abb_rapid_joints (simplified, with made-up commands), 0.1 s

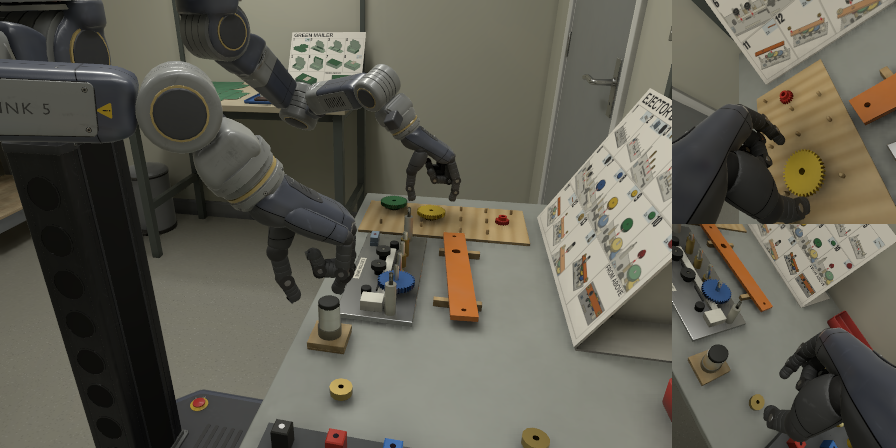R joints 88 92 -96 119 89 -47 0, 407 -271 138, -1 0 -100, 86 51 0, 20, tips 15 22 124, 15 72 125, 6 43 74, -10 40 66, -21 39 59. L joints 62 53 -86 107 27 -79 49, 502 234 57, 0 -1 -100, -99 -17 0, 43, tips 15 -7 125, 15 -86 126, 6 -43 74, -10 -40 66, -21 -39 60. Torso joints 567. Base. Camera 545 -718 426, -22 88 -42, 97 24 -2
T_ROB_R: MoveAbsJ [88.5,91.6,-96.4,118.8,88.7,-46.6,-0.1], v10, fine, tool0;
T_ROB_R: g_MoveTo 20.0;
T_ROB_R: Set_thumb [15.4,22.4,124.3];
T_ROB_R: Set_index [15.1,71.5,125.2];
T_ROB_R: Set_middle [6.2,43.2,73.9];
T_ROB_R: Set_ring [-10.1,40.3,66.0];
T_ROB_R: Set_little [-21.1,39.0,59.3];
T_ROB_L: MoveAbsJ [61.8,52.6,-86.1,107.2,27.1,-78.6,49.1], v10, fine, tool0;
T_ROB_L: g_MoveTo 42.8;
T_ROB_L: Set_thumb [14.7,-7.0,124.6];
T_ROB_L: Set_index [15.1,-86.4,125.7];
T_ROB_L: Set_middle [6.4,-43.1,73.8];
T_ROB_L: Set_ring [-9.8,-40.5,65.6];
T_ROB_L: Set_little [-21.5,-38.7,59.8];
Set_torso [567.4];
Set_base [0.0,0.0,0.0];

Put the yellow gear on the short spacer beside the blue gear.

T_ROB_R: MoveAbsJ [88.5,91.6,-96.5,118.8,88.7,-46.6,-0.1], v10, fine, tool0;
T_ROB_R: g_MoveTo 20.2;
T_ROB_R: Set_thumb [15.3,22.4,124.3];
T_ROB_R: Set_index [15.3,71.6,125.1];
T_ROB_R: Set_middle [6.4,43.3,74.2];
T_ROB_R: Set_ring [-10.1,40.4,65.8];
T_ROB_R: Set_little [-21.2,39.1,58.8];
T_ROB_L: MoveAbsJ [61.9,52.5,-86.3,107.1,26.8,-78.4,49.1], v20, fine, tool0;
T_ROB_L: g_MoveTo 43.2;
T_ROB_L: Set_thumb [14.6,-6.7,124.5];
T_ROB_L: Set_index [15.1,-86.6,125.7];
T_ROB_L: Set_middle [6.5,-43.4,73.1];
T_ROB_L: Set_ring [-9.9,-40.6,65.3];
T_ROB_L: Set_little [-21.3,-38.6,59.8];
Set_base [-0.2,-0.2,0.0];
